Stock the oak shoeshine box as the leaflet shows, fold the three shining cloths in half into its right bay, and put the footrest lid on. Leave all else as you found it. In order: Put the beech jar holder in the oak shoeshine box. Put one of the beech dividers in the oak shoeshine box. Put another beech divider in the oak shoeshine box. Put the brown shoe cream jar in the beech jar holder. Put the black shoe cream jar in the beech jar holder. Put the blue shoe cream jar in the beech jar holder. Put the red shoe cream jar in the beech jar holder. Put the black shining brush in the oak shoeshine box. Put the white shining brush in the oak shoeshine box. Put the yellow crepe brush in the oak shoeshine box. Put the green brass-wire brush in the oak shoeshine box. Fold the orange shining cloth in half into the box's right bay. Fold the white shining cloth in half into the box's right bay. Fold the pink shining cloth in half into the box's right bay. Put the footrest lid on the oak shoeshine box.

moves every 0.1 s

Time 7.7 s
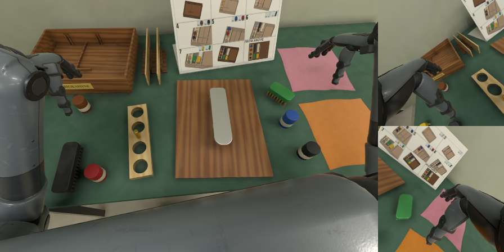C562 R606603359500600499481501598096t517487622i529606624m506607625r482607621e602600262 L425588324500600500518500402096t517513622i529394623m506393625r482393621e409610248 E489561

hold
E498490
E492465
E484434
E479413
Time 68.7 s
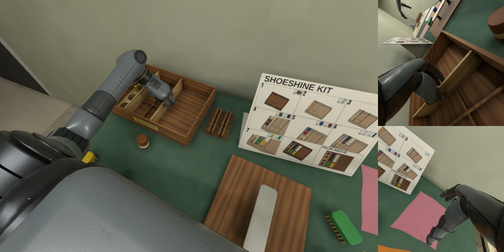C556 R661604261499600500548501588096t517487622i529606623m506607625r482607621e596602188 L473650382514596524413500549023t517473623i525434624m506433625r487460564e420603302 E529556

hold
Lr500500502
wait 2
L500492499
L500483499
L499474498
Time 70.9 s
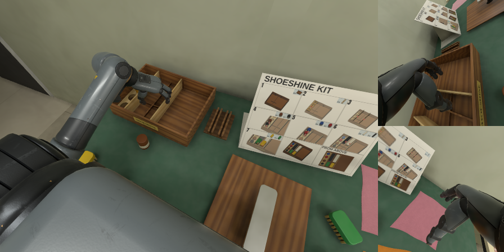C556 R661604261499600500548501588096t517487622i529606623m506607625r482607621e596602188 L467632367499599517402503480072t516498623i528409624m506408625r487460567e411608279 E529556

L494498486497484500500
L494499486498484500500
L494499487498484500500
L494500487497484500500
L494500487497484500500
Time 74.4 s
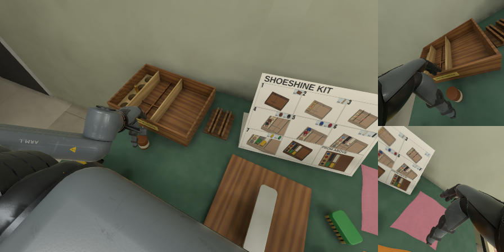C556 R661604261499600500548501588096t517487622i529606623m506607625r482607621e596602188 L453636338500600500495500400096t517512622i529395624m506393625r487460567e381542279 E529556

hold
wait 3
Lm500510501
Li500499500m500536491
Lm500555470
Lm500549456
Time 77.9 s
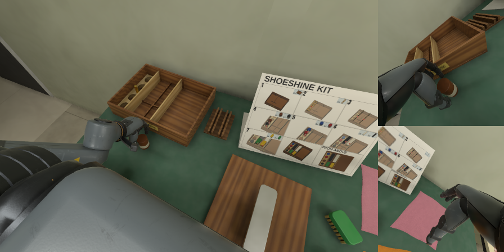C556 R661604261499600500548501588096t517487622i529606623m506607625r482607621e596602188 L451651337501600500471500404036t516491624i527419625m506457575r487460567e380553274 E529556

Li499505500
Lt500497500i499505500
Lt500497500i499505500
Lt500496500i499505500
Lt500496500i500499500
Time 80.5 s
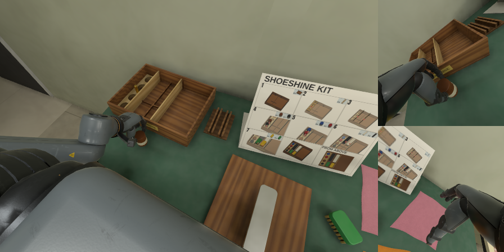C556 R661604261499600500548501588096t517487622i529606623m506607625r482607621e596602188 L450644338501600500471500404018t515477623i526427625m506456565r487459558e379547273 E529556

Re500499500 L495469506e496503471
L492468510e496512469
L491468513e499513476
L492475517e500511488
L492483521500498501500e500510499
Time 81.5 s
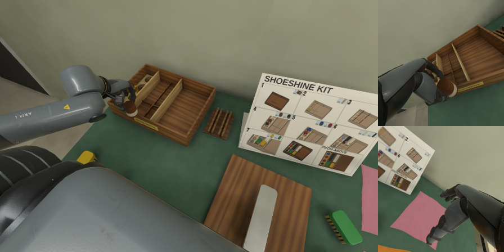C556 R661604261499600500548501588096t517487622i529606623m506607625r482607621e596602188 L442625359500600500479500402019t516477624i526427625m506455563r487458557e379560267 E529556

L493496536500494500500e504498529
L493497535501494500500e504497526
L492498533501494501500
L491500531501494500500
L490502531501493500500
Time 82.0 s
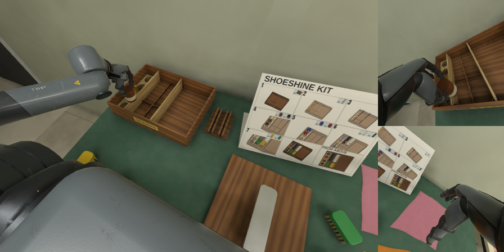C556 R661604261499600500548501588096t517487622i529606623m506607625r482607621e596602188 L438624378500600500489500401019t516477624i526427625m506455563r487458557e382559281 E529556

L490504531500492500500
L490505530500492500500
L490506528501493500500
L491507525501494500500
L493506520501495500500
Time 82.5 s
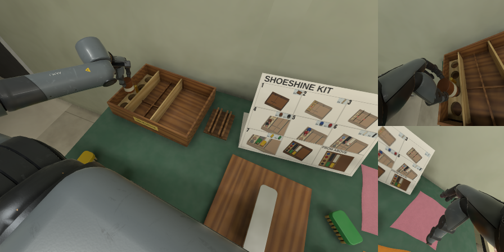C556 R661604261499600500548501588096t517487622i529606623m506607625r482607621e596602188 L433628393500600500503500400019t516477624i526427625m506455563r487458557e386560293 E529556

L495504515501497500500
L497502508500498500500
L499501502500499500500
hold
L500499499
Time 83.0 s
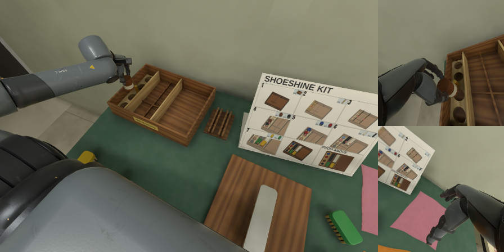C556 R661604261499600500548501588096t517487622i529606623m506607625r482607621e596602188 L431630397500600500506500400019t516477624i526427625m506455563r487458557e388562295 E529556

hold
L500501500
L499503500
L499506500501500500500
L499508499
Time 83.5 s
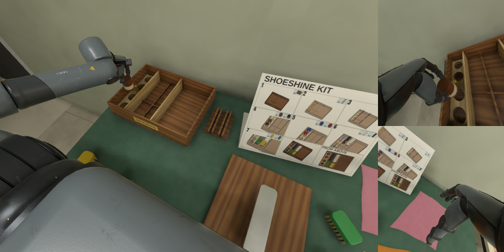C556 R661604261499600500548501588096t517487622i529606623m506607625r482607621e596602188 L431631397500600500506500400019t516477624i526427625m506455563r487458557e388563295 E529556

L499510499
L499510499
L500511499501500501500
L500511499
L500511500
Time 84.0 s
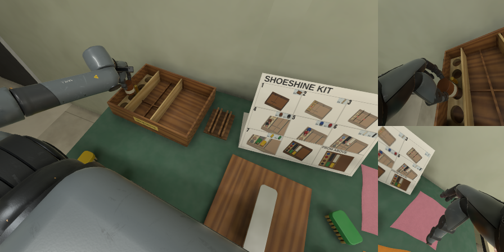C556 R661604261499600500548501588096t517487622i529606623m506607625r482607621e596602188 L431637397499600501506501400019t516477624i526427625m506455563r487458557e389568295 E529556

L500512500
L499511500
L500509500
L500507500
L499505500
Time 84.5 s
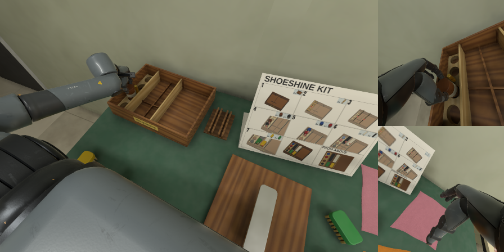C556 R661604261499600500548501588096t517487622i529606623m506607625r482607621e596602188 L431642397499600501506501400019t516477624i526427625m506455563r487458557e390571295 E529556

hold
L500501499
hold
hold
L502500500
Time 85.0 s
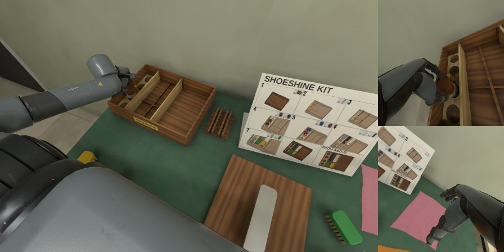C556 R661604261499600500548501588096t517487622i529606623m506607625r482607621e596602188 L431643397499600501506502400019t516477624i526427625m506455563r487458557e390572294 E529556

L503501500
L502502500
hold
hold
hold
L500501500
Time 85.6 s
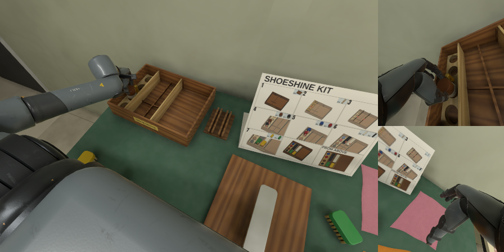C556 R661604261499600500548501588096t517487622i529606623m506607625r482607621e596602188 L431644397499600501506502400019t516477624i526427625m506455563r487458557e391573295 E529556

L500503500
L500504500
L499504500
L499504500
L500505500
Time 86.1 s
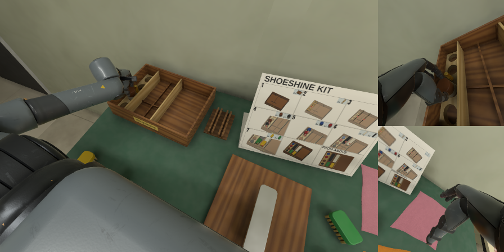C556 R661604261499600500548501588096t517487622i529606623m506607625r482607621e596602188 L431647397499600501506502400019t516477624i526427625m506455563r487458557e391574295 E529556

L500505500
L500504499
L500503499
L500502499
L500501500
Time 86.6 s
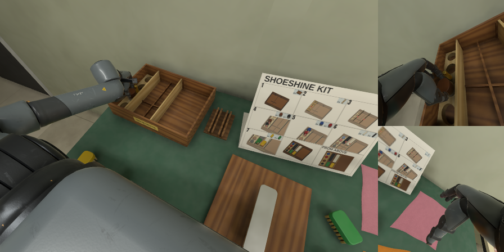C556 R661604261499600500548501588096t517487622i529606623m506607625r482607621e596602188 L431649397499600501506502400019t516477624i526427625m506455563r487458557e392576294 E529556

hold
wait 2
L500500500
L500501500t503486497i499514497r500499499
Lt501495499i500505499r500500499
Lt500501500i500499500r500501500
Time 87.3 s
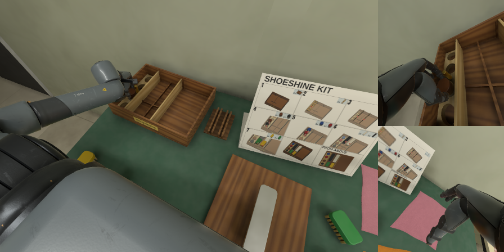C556 R661604261499600500548501588096t517487622i529606623m506607625r482607621e596602188 L431649397499600501506502400020t516478624i526426625m506455563r486458556e392576295 E529556

Lt500501500i500499500r500501501
L500500500t500501500i500498500
Lt500502500i500498500
Lt500504500i500496500
Li500496500
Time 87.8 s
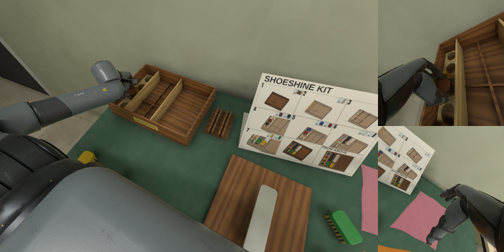C556 R661604261499600500548501588096t517487622i529606623m506607625r482607621e596602188 L431649397499600502506502400025t516481624i526423625m506455563r487458557e392576295 E529556

Lt500502500i500496500
Li500497500
Li500497500
hold
hold
Li500499500
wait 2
L500496500i500501500
L501492500e497492501
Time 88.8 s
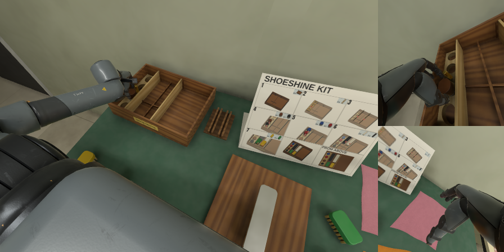C556 R661604261499600500548501588096t517487622i529606623m506607625r482607621e596602188 L431648397499600502506502400028t516483624i527420625m506455563r487458557e392576295 E529556

L501488499
L501485499t500506500i500497500m500501503r500500502
L500482499500502500500t501510500i501493500m500500506r500501505
L501481499500505500500i501494500m500500506r500502506
L502482497499507500500i500498500m500500506r500501506
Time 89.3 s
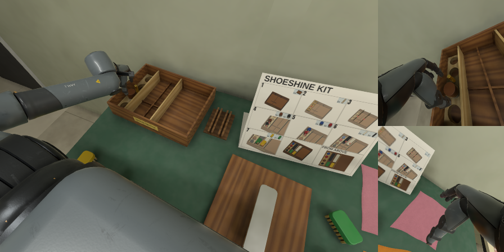C556 R661604261499600500548501588096t517487622i529606623m506607625r482607621e596602188 L432639397499600502501502400039t517491624i527414625m506456569r487460563e389569295 E529556

R500500501 L504481495499509499500m500500505r500500504
R500500500 L506482493499510499500m500500505r500500503
R500500500 L508483491499510500500
R500500499 L509485490499509500500r500500501e496477498
L509487490499508500500e497480498
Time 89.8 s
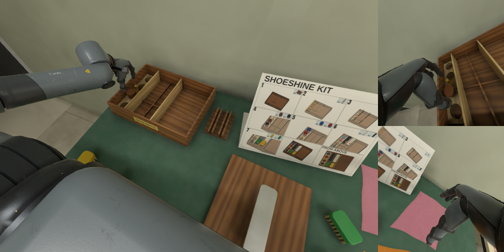C556 R661604261499600500548501588096t517487622i529606623m506607625r482607621e596602188 L435630392500600500484500401040t517493624i527415625m506456575r487460567e386557293 E529556

L508490491499506499500e498484499
L506494493499505499500
L503497497
hold
hold
hold
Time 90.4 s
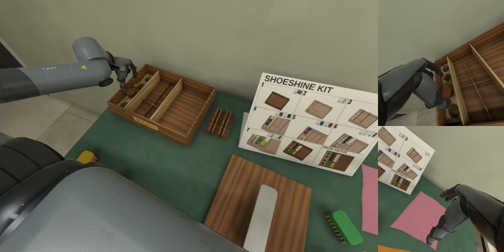C556 R661604261499600500548501588096t517487622i529606623m506607625r482607621e596602188 L437628390501600500479500402040t517493624i527415625m506456575r487460567e386552293 E529556

hold
Le499511496
L499499500e499525493
L498499500e500537489
L498499500501500501500e503543488
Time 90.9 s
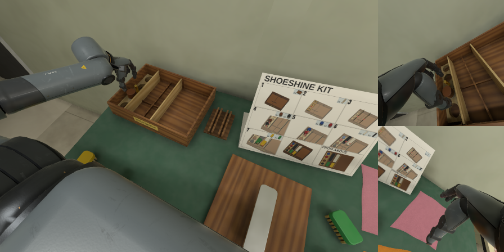C556 R661604261499600500548501588096t517487622i529606623m506607625r482607621e596602188 L437627390501600500479500402040t517493624i527415625m506456575r487460567e385562290 E529556

Le507543489
L500500500e511542491
L499500500e514541492
L498500500500499500500e518541493
Le521540494
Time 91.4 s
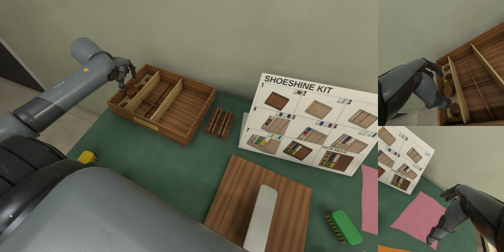C556 R661604261499600500548501588096t517487622i529606623m506607625r482607621e596602188 L437628390500600500479500402040t517493624i527415625m506456575r487460567e392584285 E529556

Le524538496
L499500500e527536497
Le530533498
L499501499e523523500
Le511509500
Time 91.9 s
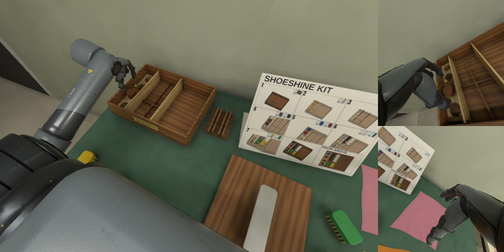C556 R661604261499600500548501588096t517487622i529606623m506607625r482607621e596602188 L437628390500600500478500402040t517493624i527415625m506456575r487460567e405602283 E529556

hold
hold
hold
hold
R500496500 L501496500
R500489500e501491500 L500489500e500490501
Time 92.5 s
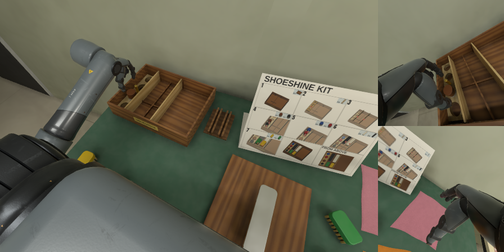C556 R661604261499600500548501588096t517487622i529606623m506607625r482607621e596602188 L437628390500600500478500402040t517493624i527415625m506456575r487460567e406603283 E529556

R500481500e500482500 L500481500e500481501
R500475500e501477500 L500475500e500476501
R500474500e502477501 L500474500e499477502
R500477500e501479500 L500477500e500478501
R500479500e500479500 L500479500e500479501
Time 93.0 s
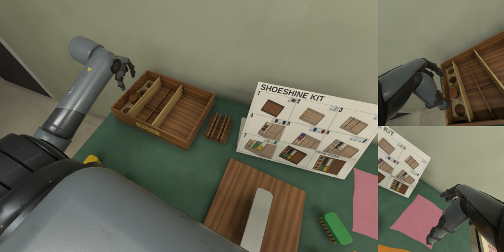C556 R661602261499600500548500588096t517487622i529606623m506607625r482607621e597601188 L437626390500600500479500402040t517493624i527415625m506456575r487460567e406602284 E529556

R500480500e500479500 L500480500e500479500
R500480500e500480500 L500480500e500479500
R500484500e498481499 L500484499e501481499
R500492500e497488499 L500492500e501487499
hold
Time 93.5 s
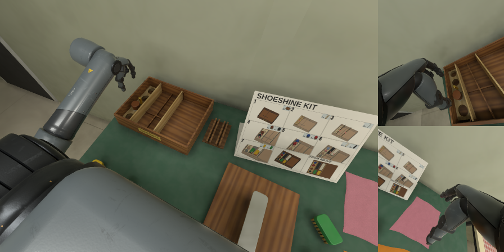C556 R661604261499600500548501588096t517487622i529606623m506607625r482607621e596602188 L437628390500600500478500402040t517493624i527415625m506456575r487460567e406602284 E529556

hold
hold
hold
L505500495500502500500
L512502491500505500500
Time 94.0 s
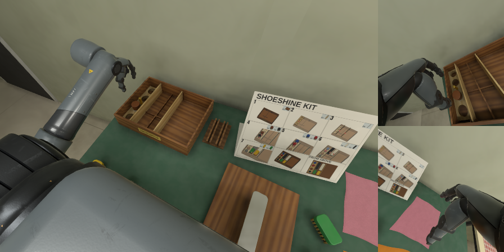C556 R661604261499600500548501588096t517487622i529606623m506607625r482607621e596602188 L438628389500600500477500403040t517493624i527415625m506456575r487460567e406602283 E529556

L520505486500509500500
L526506483499512500500
L532507479499513500500
L534508477500514500500
L535508476500515500500
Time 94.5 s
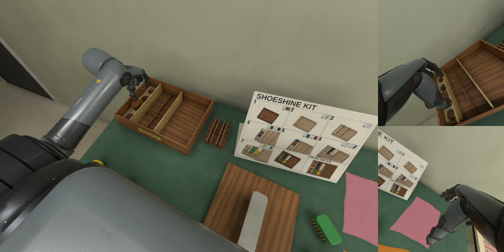C556 R661604261499600500548501588096t517487622i529606623m506607625r482607621e596602188 L452631380500600500457500410040t517493624i527415625m506456575r487460567e405604279 E529556

L535507477500516500500
L535508477500516500500
L535508477499515500500
L535508476499515500500
L535508477500515499500
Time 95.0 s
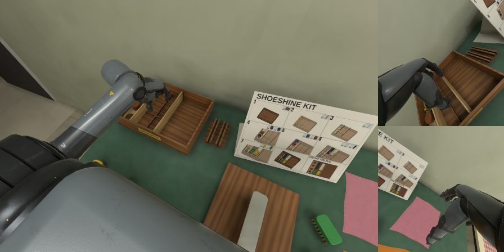C556 R661604261499600500548501588096t517487622i529606623m506607625r482607621e596602188 L471635367499600500433500425040t517493624i527415625m506456575r487460567e406604277 E529556

L535508477500515499500
L535507477500515500500
L535508476499515500500
L534508477499515500500
L532507479500514500500
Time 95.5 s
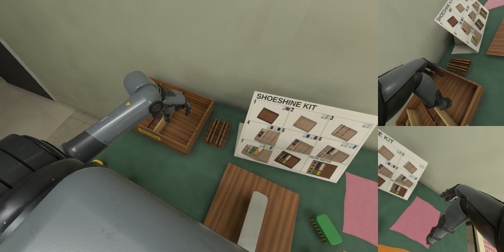C556 R661604261499600500548501588096t517487622i529606623m506607625r482607621e596602188 L490639354499600500415499447040t517493624i527415625m506456575r487460567e408605279 E529556

L528506481500513499500e509505506
L522505485499510499500
L516504489499507500500
L508501495
hold
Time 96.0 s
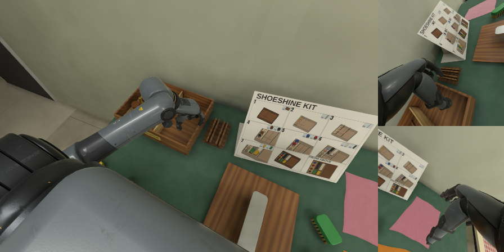C556 R661604261499600500548501588096t517487622i529606623m506607625r482607621e596602188 L500642347499600500408499461040t517493624i527415625m506456575r487460567e411607282 E529556

L500500500500500499500
hold
hold
hold
B500500493
B500500481
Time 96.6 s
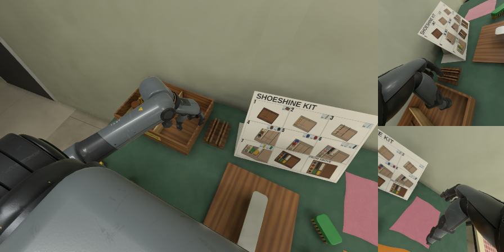C556 R661604261499600500548501588096t517487622i529606623m506607625r482607621e596602188 L501642347500600500408500461040t517493624i527415625m506456575r487460567e411607282 E529556

R500500499 B500500465
R501500497 L502499499 B500500451
B500500440
B500500433
R500500499 B500500428
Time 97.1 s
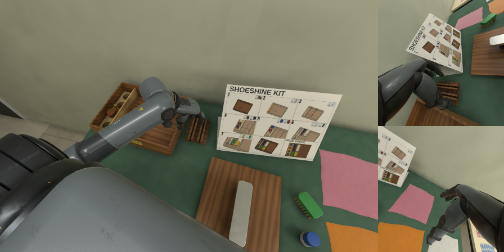C556 R661604260499600500548501588096t517487622i529606623m506607625r482607621e596602188 L501642347500600500408500461040t517493624i527415625m506456575r487460567e411607282 E529556

L500500500 B500500425
B500500424
B500500427
B500500433
B500500441
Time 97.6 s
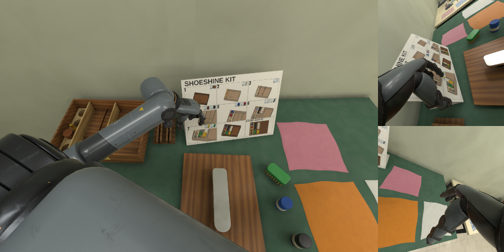C556 R661604260499600500548501588096t517487622i529606623m506607625r482607621e596602188 L501642347500600500408500461040t517493624i527415625m506456575r487460567e411607282 E529556

B500500451
B500500464
R499499501 L498500501 B500500479
R499500502
R499500503 L498500500
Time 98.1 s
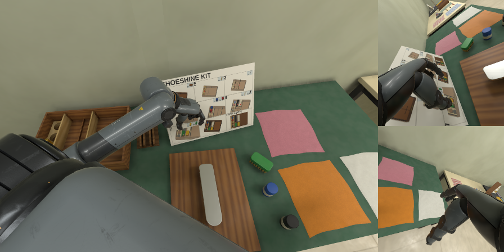C556 R661604260499600500548500588096t517487622i529606623m506607625r482607621e596602188 L501642347500600500408500461040t517493624i527415625m506456575r487460567e411607282 E529556

hold
hold
L500500500
hold
hold
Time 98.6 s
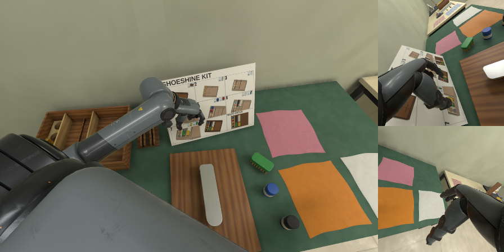C556 R661604261499600500548501588096t517487622i529606623m506607625r482607621e596602188 L501642347500600500408500461040t517493624i527415625m506456575r487460567e411607282 E529556

L501500500t500501500i500499500
L507500497500501500500t500505500i501494500
L514500492500503500500
L523501488500505500500i500496500
L530501484500506500500
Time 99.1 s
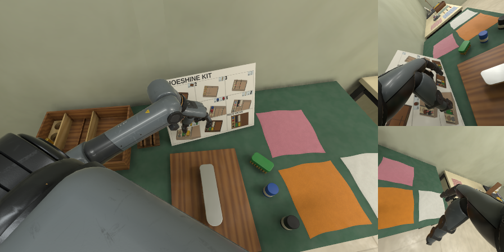C556 R661604261499600500548501588096t517487622i529606623m506607625r482607621e596602188 L508642343500600499406500466048t517497624i528410625m506456575r487460567e413608284 E529556

L535502480500507500500
L538503479500507500500
L539504477500508500500
L538504476500508499500
L537504475500508499500e525509504
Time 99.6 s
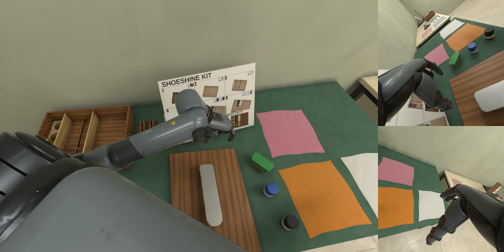C556 R661604261499600500548501588096t517487622i529606623m506607625r482607621e596602188 L528644331500600500402500480048t517497624i528410625m506456575r487460567e424612289 E529556

L537504475500508500500
L536504474500508500500
L535505473500508499500
L534506473500508499500
L533506472500508500500
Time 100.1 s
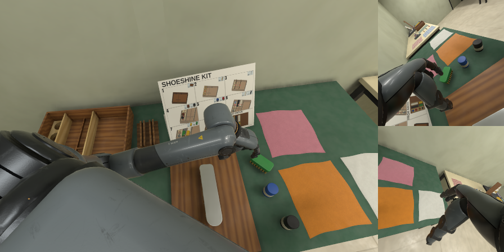C556 R661604261499600500548501588096t517487622i529606623m506607625r482607621e596602188 L547646316500600500400500495048t517497624i528410625m506456575r487460567e438616291 E529556

L532505471500508500500
L531506470500508499500
L530506470
L529507470
L529508469499500500500
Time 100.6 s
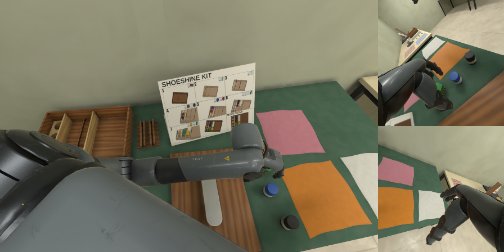C556 R661604261499600500548501588096t517487622i529606623m506607625r482607621e596602188 L563650300500600500400500504048t517497624i528410625m506456575r487460567e451618290 E529556

L529508468e523500499
L529509467e521496509
L528510467e521492516
L526511466e523493511
L525511466e524497497
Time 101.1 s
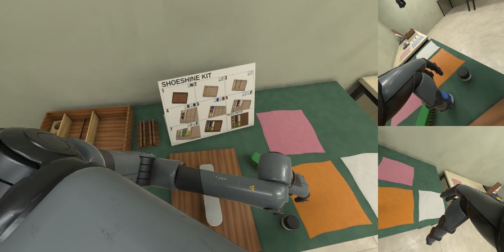C556 R661604261499600500548501588096t517487622i529606623m506607625r482607621e596602188 L578655282499600500400499504048t517497624i528410625m506456575r487460567e464616293 E529556

L523511467
L520509470
L515508476
L510506483
L505503492
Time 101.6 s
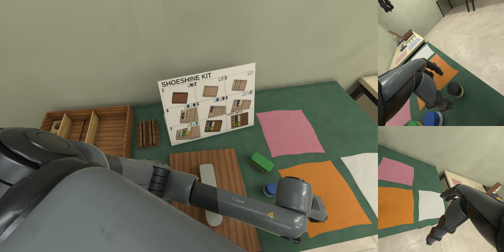C556 R661604261499600500548501588096t517487622i529606623m506607625r482607621e596602188 L587660269500600500400500504048t517497624i528410625m506456575r487460567e474616287 E529556

hold
hold
hold
L500502499t500498500i500503500
L500504498
L499507498t500492500i499508500m500500498r500500498
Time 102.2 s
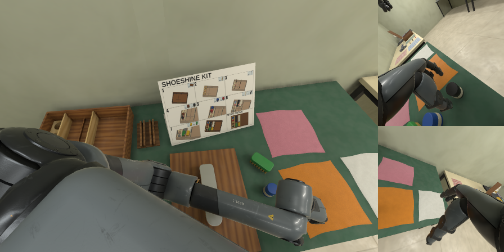C556 R661604261499600500548501588096t517487622i529606623m506607625r482607621e596602188 L587661269500600500400500504046t517496624i527412625m506456575r487460567e474616286 E529556

L499509497t500497500i500502500m500501500r500499500
L499511497t500494500i499507500m500500499r500500499
L500511498t500502500i500498500m500500501r500500501
L500512499500501500500t500502500
L500513499
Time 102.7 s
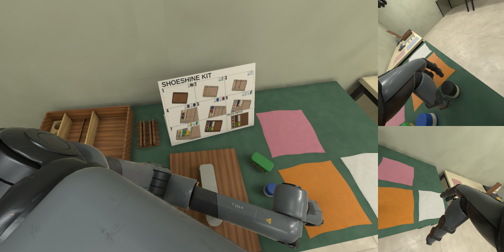C556 R661604261499600500548501588096t517487622i529606623m506607625r482607621e596602188 L587666268500600500400500505040t517493624i527415625m506456574r487460566e474616285 E529556

L500512500
L499510500
L499508500
L500506500
L500503500
